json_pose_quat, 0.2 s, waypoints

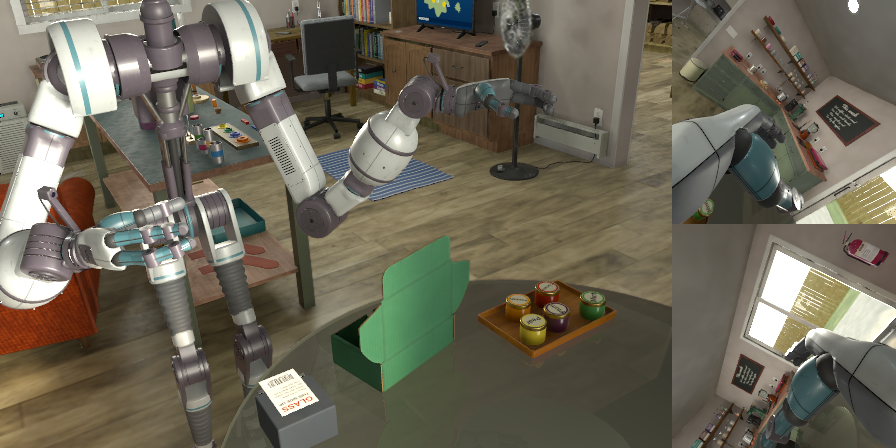R 687 -172 486, 20 96 17, 97 -22 6, 119, tips 21 -14 152, 30 130 154, 6 130 155. L 641 599 504, 99 5 -12, 5 -100 -1, 88, tips 22 -4 153, 30 -112 155, 6 -112 154. Camera 1587 -345 881, -81 40 -43, 48 88 -8
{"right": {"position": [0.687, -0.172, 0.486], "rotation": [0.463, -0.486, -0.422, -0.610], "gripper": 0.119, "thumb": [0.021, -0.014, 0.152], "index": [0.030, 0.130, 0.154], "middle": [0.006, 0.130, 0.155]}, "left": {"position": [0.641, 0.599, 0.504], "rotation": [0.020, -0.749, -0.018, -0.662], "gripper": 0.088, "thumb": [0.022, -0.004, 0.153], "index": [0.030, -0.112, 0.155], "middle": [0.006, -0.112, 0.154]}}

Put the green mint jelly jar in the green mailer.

{"left": {"position": [0.652, 0.615, 0.448], "rotation": [0.016, -0.788, -0.015, -0.615], "gripper": 0.074, "thumb": [0.022, -0.010, 0.153], "index": [0.030, -0.102, 0.155], "middle": [0.006, -0.107, 0.154]}}
